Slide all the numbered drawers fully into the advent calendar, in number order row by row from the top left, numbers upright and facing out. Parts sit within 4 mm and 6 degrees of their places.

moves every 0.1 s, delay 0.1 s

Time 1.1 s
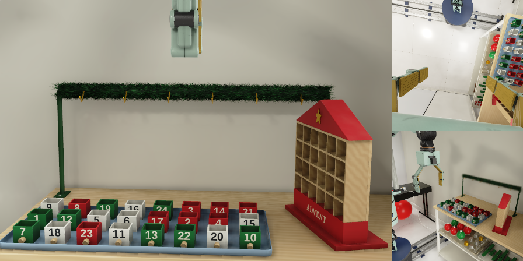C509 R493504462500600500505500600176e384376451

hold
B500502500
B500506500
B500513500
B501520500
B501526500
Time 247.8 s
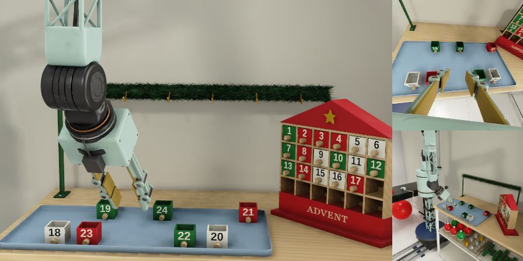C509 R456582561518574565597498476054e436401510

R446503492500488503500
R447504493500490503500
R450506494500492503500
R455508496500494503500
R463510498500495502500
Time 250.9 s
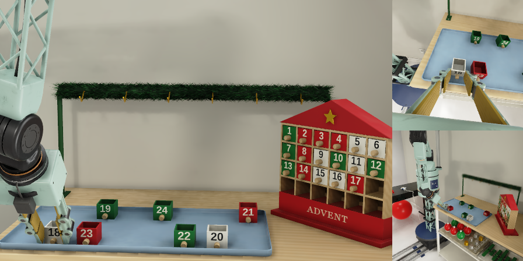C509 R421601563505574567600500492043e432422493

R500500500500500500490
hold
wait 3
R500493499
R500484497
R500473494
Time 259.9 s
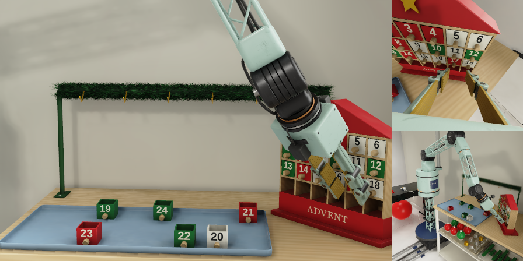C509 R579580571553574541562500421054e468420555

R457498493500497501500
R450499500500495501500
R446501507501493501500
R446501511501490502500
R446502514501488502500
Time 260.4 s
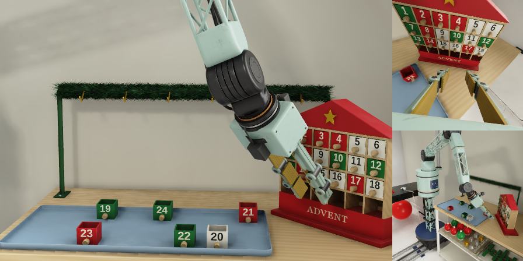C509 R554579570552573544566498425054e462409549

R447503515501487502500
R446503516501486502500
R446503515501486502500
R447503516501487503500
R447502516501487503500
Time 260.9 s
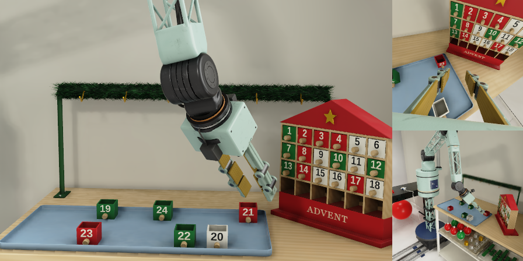C509 R525580578541574553580498441054e458404546

R447502516501486502500
R446502515501486502500
R446503515501486502500
R447503516501486502500
R447503516501487503500
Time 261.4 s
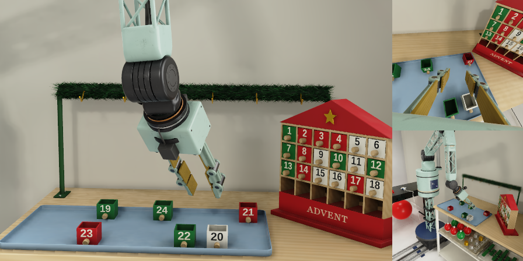C509 R497581587529574560591497460054e455401543

R446502515501487503500
R446502515501486502500
R447503515501487502500
R447504516501488502500
R447504516501488502500
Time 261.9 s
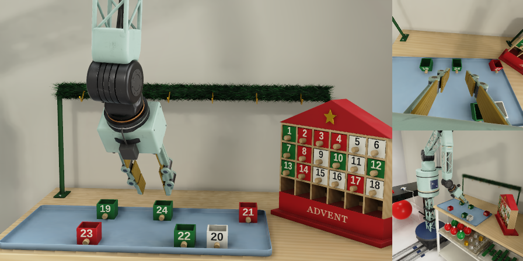C509 R468582595515575565598498479054e454401540

R451506515500491502500
R456508515500493503500
R464510514
R474511511501497502500
R484511508
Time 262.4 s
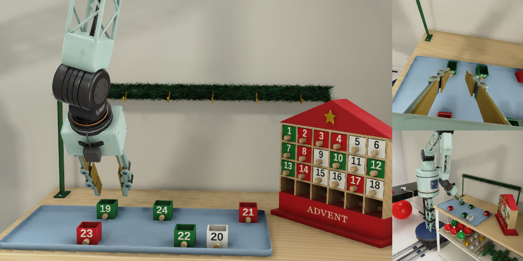C509 R445586603507575566600499490054e456407539

R493510506
R498506504
hold
hold
hold
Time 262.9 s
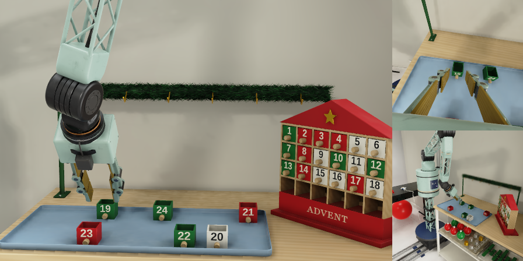C509 R442589605505574567600500492054e458410540

R500506502
R500512504
R501518507
R501520508
R500518507
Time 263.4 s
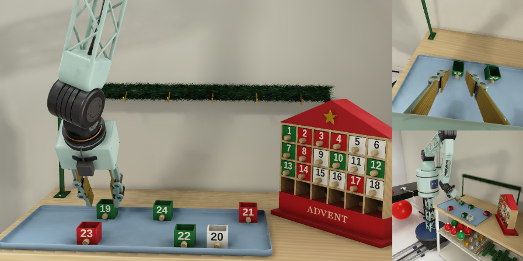C509 R443595607505574567600500492054e462418541

R500514505
R500508503
R500505502
hold
hold
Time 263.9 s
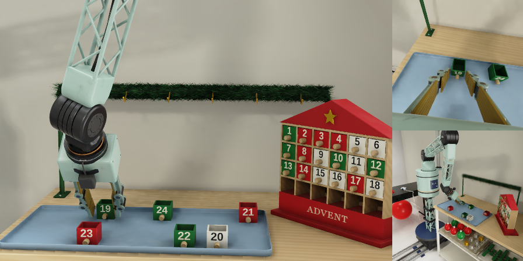C509 R443601610505574567600500492054e465423542

R501500500
hold
R500500500500500500460
R500500500500500500460
R500500500500500500460
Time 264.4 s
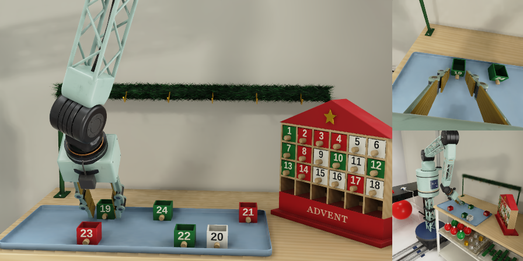C509 R443601610505574567600500492052e465423543

R500500500500500500460
R500500500500500500490
R500500500500500500490
R500500500500500500490
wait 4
R500494499
R500486497
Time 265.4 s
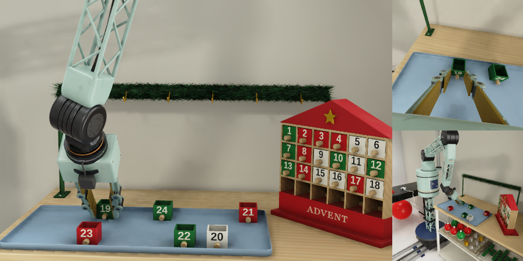C509 R443600610505574567600500492042e464422543

R499476495
R500469494
R507467493
R516471494501501500500
R531480496502504500500
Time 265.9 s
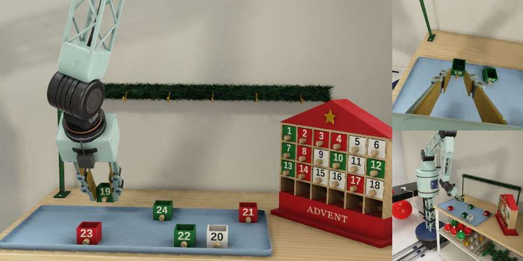C509 R445586606506575566600499491042e457404543

R543487497502508500500
R550495498502512499500
R552501500503515497500
R554503501503517496500
R554504500502517497500
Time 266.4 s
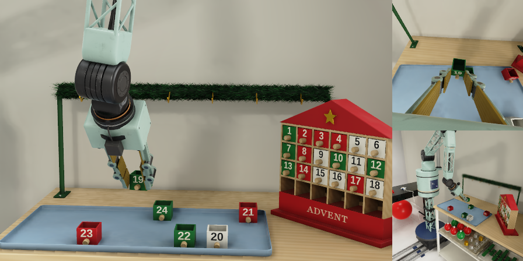C509 R469582605518573566596501473042e458402548

R553505500502517497500
R553505500502518496500
R553505500502518496500
R553504500502518497500
R553505501502518497500
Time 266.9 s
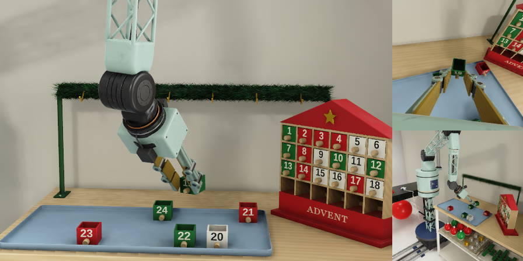C509 R497584605538569561585501447042e463408555

R553505502501518497500
R553505502501518497500
R551505504501516497500
R548505506500513497500
R542505509499509498500
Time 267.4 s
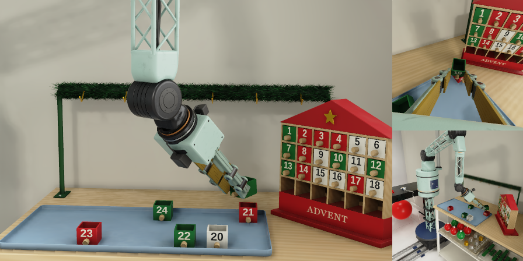C509 R526586606555566551567502426042e468413567

R534504511499506498500
R526504511
R517502509
R510502507
R504502504
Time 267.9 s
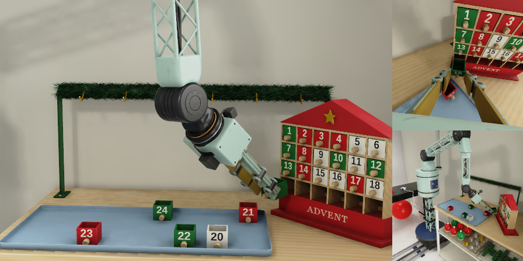C509 R541588611559566547562500421042e471416575

hold
hold
hold
R502500502
R505500504
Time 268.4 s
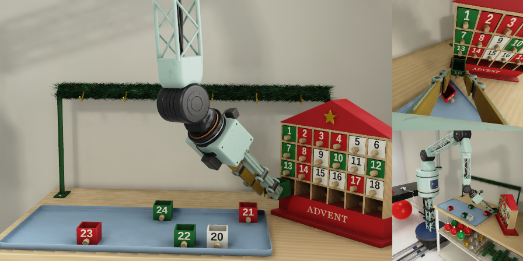C509 R541588611560566546561500421042e471416576

R506500505
R506500505
R505500504499500501500
R505500503498500502500
R506498505497501503500
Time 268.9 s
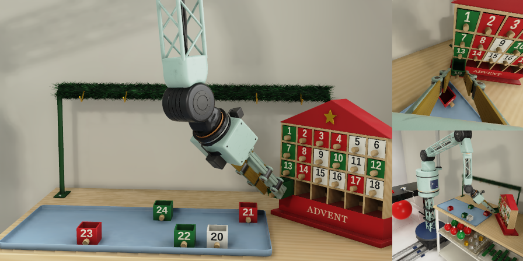C509 R544588614559567546562500421042e472416578

R508497507496501505500
R510496509496500505500
R511497509496500504500
R510498507497501503500
R507499505
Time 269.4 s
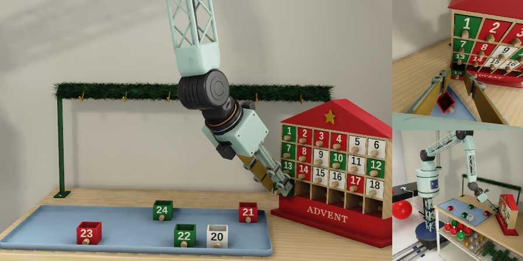C509 R549587618554573542562500421042e471411586

R504500503499500500500
hold
hold
hold
R500500500501500500511
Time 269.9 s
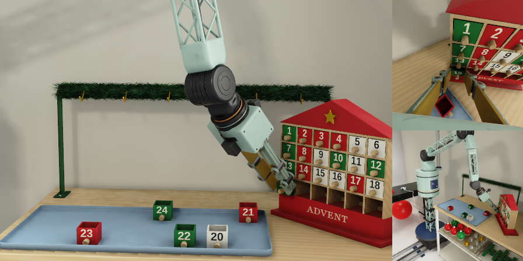C509 R551587619553574541561500421042e471411587

hold
hold
hold
hold
hold
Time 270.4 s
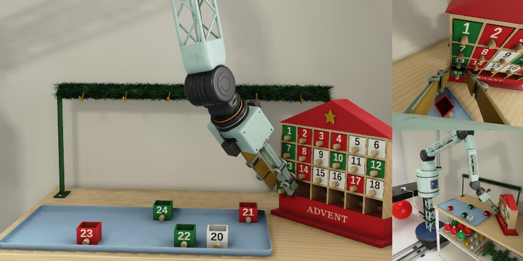C509 R551587619553574542561500421054e471412587

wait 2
R497500498
R493500495
R488501494
R485502495
R482505500
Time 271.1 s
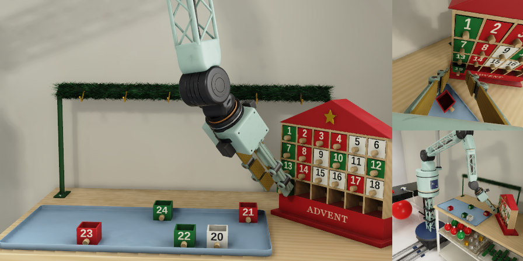C509 R546587616554574541561500421054e470411585

R481509506
R485511510
R491511510
R498506509
R505501507
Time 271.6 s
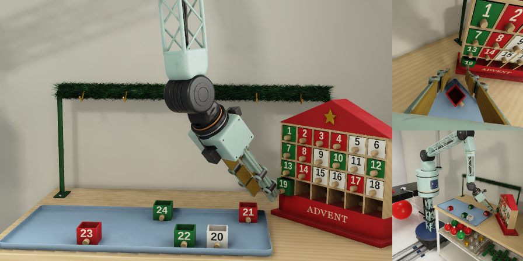C509 R540592621554573542561500421054e472414588

R508498506
R508499506
R506500505
R504500503
hold
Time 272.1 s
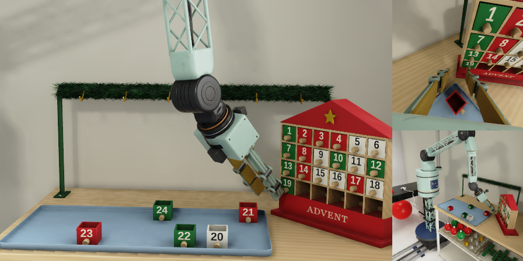C509 R543592623553574542561500421054e472414590

hold
hold
R494499496
R488497490
R481495481500499500500
R477495473500497500500
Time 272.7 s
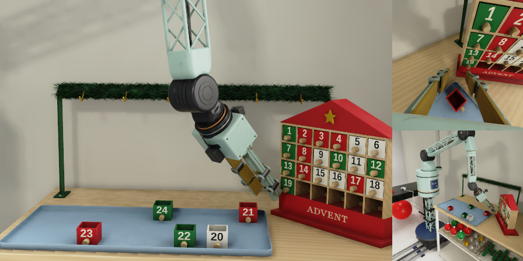C509 R540590621554574541561500421054e471412586

R475496464500492501500
R476496457500487501500
R479496455501483501500
R482495456501481501500
R484496456501480502500
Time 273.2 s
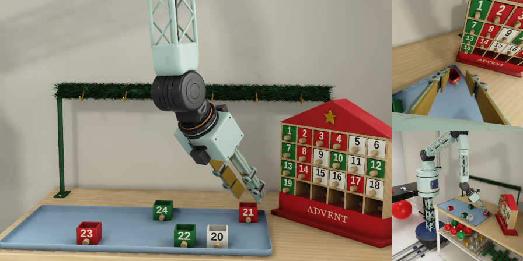C509 R527588600545574550576499435054e465410561

R484496455500481502500
R484497454500481501500
R484497454500480501500
R484498453500480501500
R483498453500481501500
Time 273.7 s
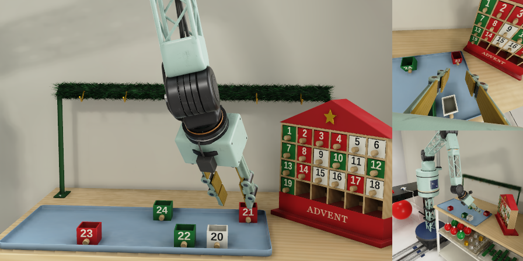C509 R518585576524574563594499465054e459413538

R483499454500483501500
R485501456499485502500
R487505463499489502500
R490508471499494501500
R493510483499497500500
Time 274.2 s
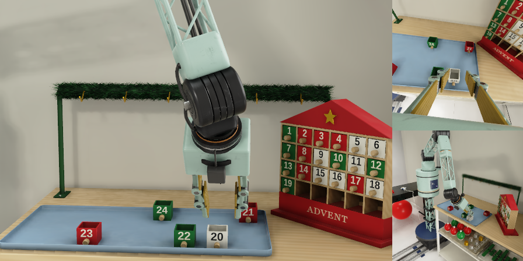C509 R510586554507574567600500490054e455420524

R497510494
R499508500
hold
hold
hold
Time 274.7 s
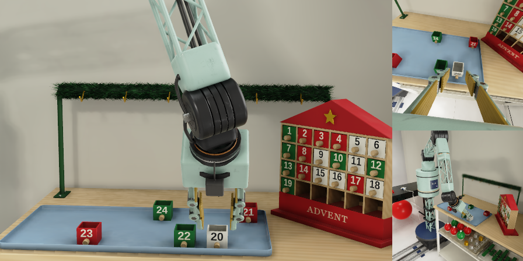C509 R508589552505574567600500492054e455422523

R501506502
R501512504
R501518507
R500520508
R500519507
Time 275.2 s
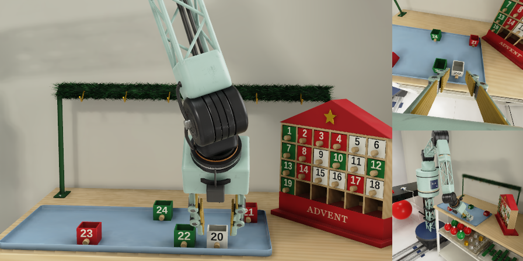C509 R509595554505575566600500492054e457428524

R500514506
R500508504
R500505502
R500503501500500500500
hold
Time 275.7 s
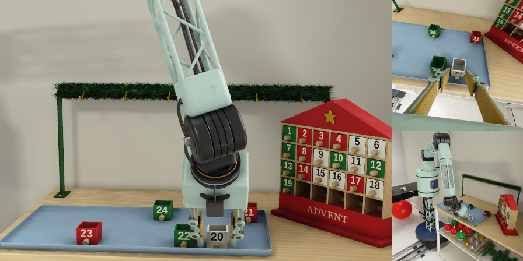C509 R509601556505574567600500492054e459432525

hold
hold
R500500500500500500460
R500500500500500500460
R500500500500500500460
R500500500500500500460
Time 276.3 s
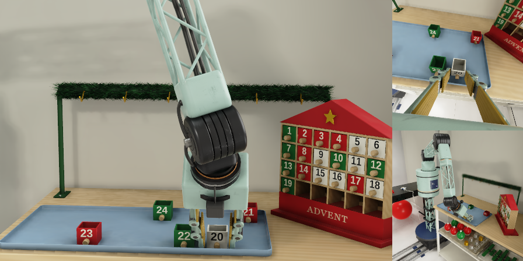C509 R509601556505574567600500492043e459432525

R500500500500500500490
R500500500500500500490
R500500500500500500490
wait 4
R500493498
R500485496
R499474494
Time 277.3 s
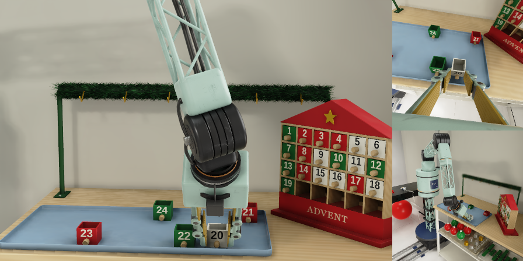C509 R509598555506574567600500492042e458429524

R500468495
R505467501501501501500
R511472509501503501500
R517482520502508500500
R521490527503513499500
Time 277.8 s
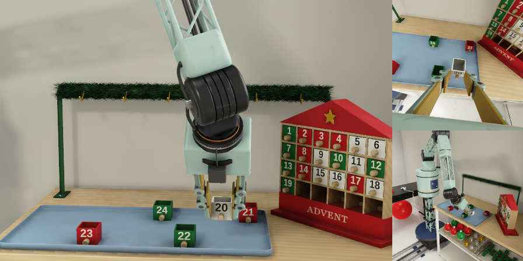C509 R513583558509574566599501486042e455416529

R523498530503516498500
R523502531503518497500
R522503532503520497500
R522504531503520497500
R523506530503519498500
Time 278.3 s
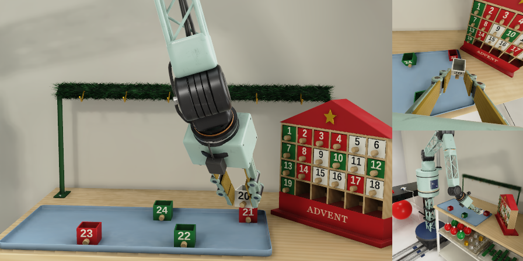C509 R525583575533571563589499455042e459413539

R523506530503519498500
R523506531502520498500
R523505530502520497500
R524506529502518498500
R525506528501515498500
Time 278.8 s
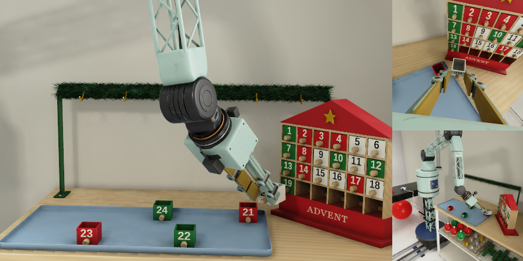C509 R538586591554567552569501427042e466415556

R523506525500510498500
R520505521500505499500
R515504514
R511502509500501499500
R506501504500501499500
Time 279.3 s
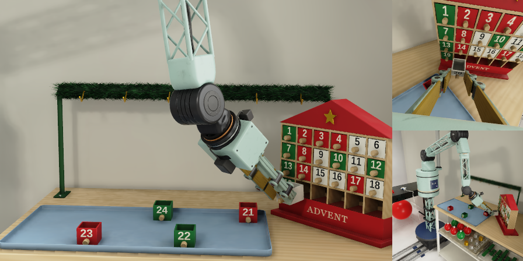C509 R548588601559566547562500422042e470418567

hold
hold
R499499500
R500500501
R503500502
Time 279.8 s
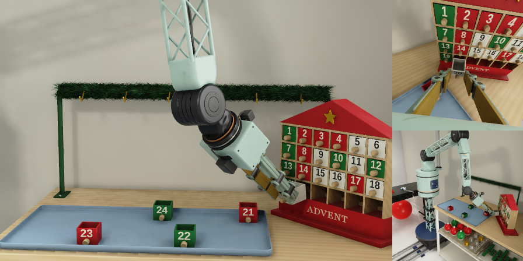C509 R549588601559566546562500421042e470418568

R505500504
R506500505
R505500504
R505500503499500501500
R505499503498500502500
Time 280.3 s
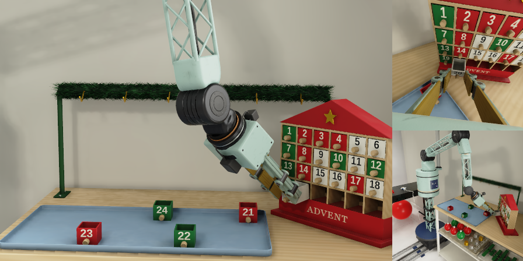C509 R551588603559566546562500421042e471418570

R506497505497500503500
R508497507496501504500
R510497509496501505500
R511497509496500504500
R510498508497500503500
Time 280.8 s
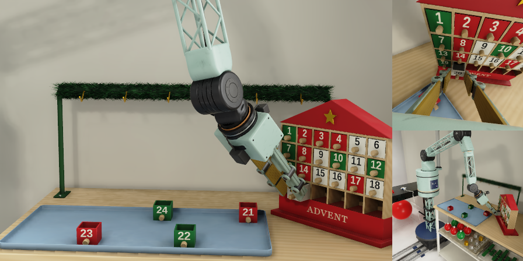C509 R556587607554573543562500421042e471414577

R507499506
R504499503
hold
R500500500500500500500
hold
hold
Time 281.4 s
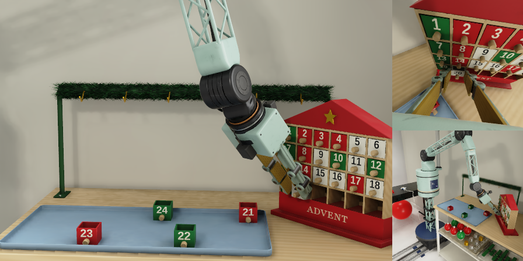C509 R558587609553574541562500421042e471414579

R500500500500500500511
hold
hold
hold
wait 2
R497500497
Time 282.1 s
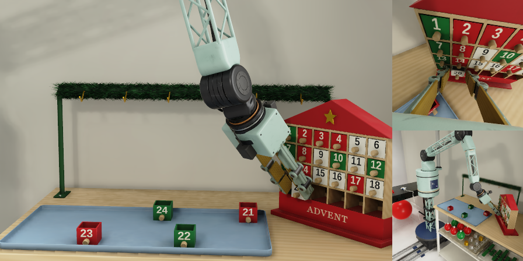C509 R558587609553574541562500421054e471414579

R493500495
R488501493
R485502494
R483506500
R482509507
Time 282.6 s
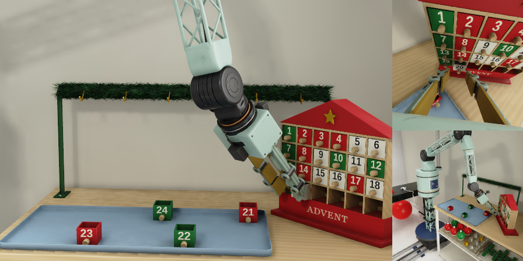C509 R552588606553574541561500421054e470413577

R485511510
R490510510
R498506509
R505502508
R507499507
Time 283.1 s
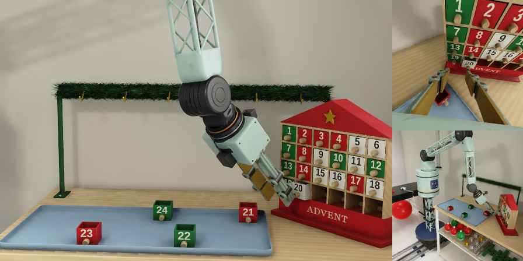C509 R548592611553574541561500421054e472415581

R507499506
R506499504
R504500503
hold
hold
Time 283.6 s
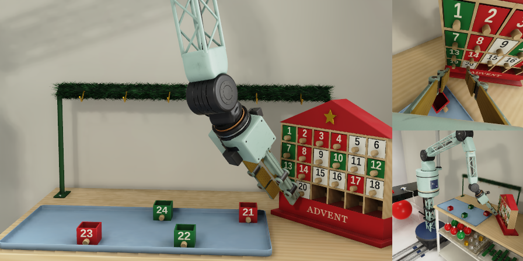C509 R551591614553574541562500421054e472416582

hold
R495499496
R490498491
R486497487500499500500
R484496487500496500500
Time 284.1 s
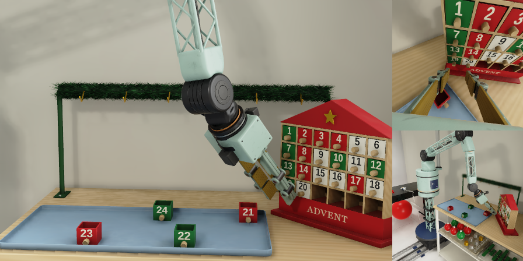C509 R547591610553574541562500421054e471414580

R486497489500493500500
R489497491500489500500
R491497493501485501500
R491496492501483501500
R489496490500482501500
